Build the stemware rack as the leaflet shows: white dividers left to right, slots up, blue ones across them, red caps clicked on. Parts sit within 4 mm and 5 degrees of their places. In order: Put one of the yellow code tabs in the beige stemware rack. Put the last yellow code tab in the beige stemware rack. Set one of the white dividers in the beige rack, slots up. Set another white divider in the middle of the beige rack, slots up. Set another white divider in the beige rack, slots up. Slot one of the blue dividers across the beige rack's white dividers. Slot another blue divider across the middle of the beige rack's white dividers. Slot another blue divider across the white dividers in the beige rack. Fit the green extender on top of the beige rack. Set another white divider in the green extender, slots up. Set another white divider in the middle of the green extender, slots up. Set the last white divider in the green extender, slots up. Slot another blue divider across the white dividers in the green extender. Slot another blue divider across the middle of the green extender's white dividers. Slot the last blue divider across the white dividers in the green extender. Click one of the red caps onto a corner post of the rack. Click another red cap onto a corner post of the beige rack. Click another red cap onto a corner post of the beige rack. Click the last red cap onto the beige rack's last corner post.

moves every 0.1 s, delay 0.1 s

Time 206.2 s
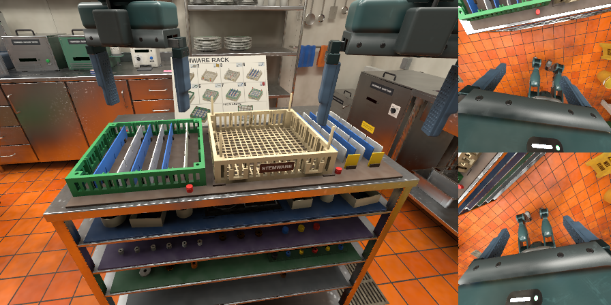C531 R547529314499600500597501476110e596487258 L471530332499600500597501476110e412490287 E514531

hold
R500498500 L500498500
R500492500e500492500 L500492500e500492500
R500485500e500484500 L500485500e500484500
R500479500e500480500 L500479500e500480500
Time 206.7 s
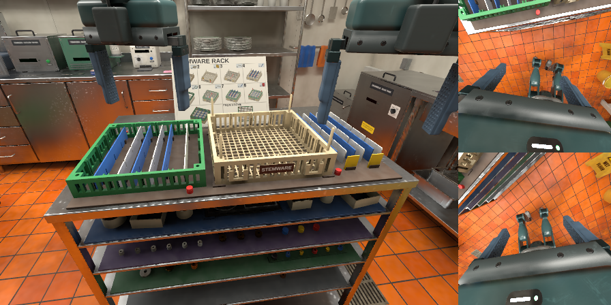C532 R547529314499600500597501476110e595488258 L471529332499600500597501476110e412491287 E514531

R500474500e499479500 L500474500e501479500
R500475500e499479500 L500475500e501478500
R500479500e500479500 L500479500e500479500
R500480500e500479500 L500480500e500479500
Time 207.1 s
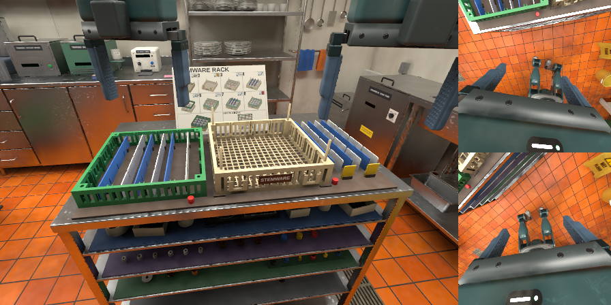C531 R547527314499600500597501476110e595488258 L471528332499600500597501476110e413490287 E514531

R500480500e500479500 L500480500e500479500
R500480500e500479500 L500480500e500480500
R500480500e500480500 L500481500e500480500
R500481500e500480500 L500481500e500480500
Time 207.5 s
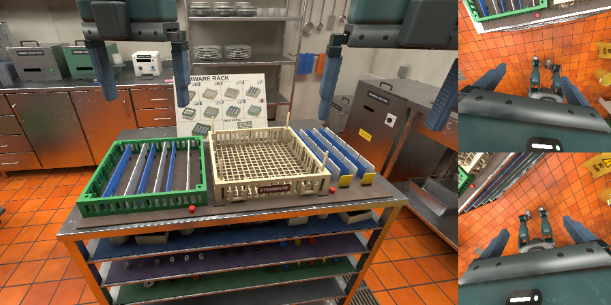C531 R547527314499600500597501476110e595488258 L471528332499600500597501476110e413490287 E514531

R500484500e501481500 L500484500e499481500
R500491500e502485500 L500490500e498486501
hold
R500500500
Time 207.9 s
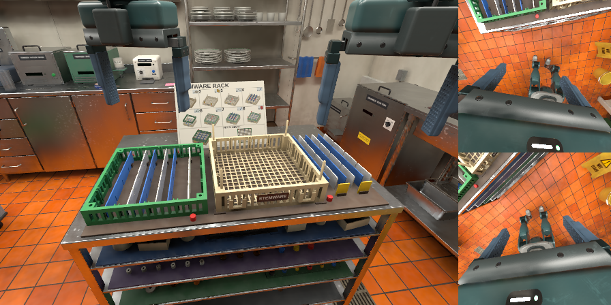C531 R547529314499600500597501476110e595487258 L471530332499600500597501476110e412490288 E514531

hold
hold
hold
B502499501
B508496506
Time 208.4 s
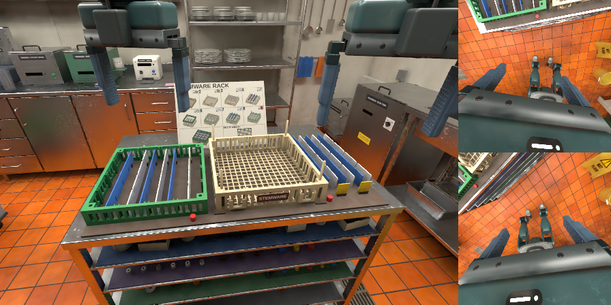C531 R547529314499600500597501476110e596487258 L471530332499600500597501476110e412490288 E514531

B517491513
B527486519
B535482525
B543478531
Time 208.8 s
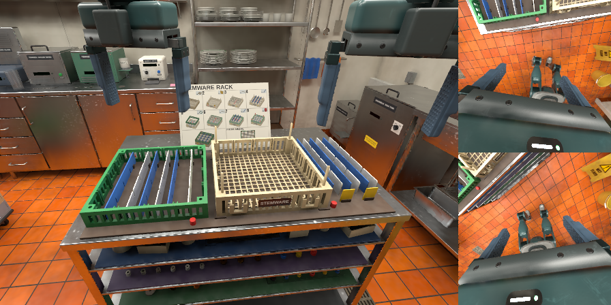C531 R547529314499600501597501476110e596487258 L471530332500600500597500476110e412490288 E514531

B549475536
B554473539
B557472541
B558471542
